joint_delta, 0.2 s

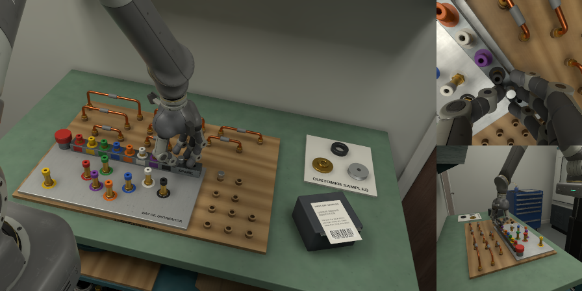R joints -14 48 -27 110 34 28 -14, 585 -96 74, 10 -7 -99, 81 -57 13, 17, tips 0 -19 176, 30 9 177, 0 21 179, -30 10 177. Torso joints 927. Base. Camera -120 -318 758, 75 13 -65, 26 -96 9

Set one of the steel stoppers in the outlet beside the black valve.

R500501501500502497500510t500491500i500509500m500505499r500509500
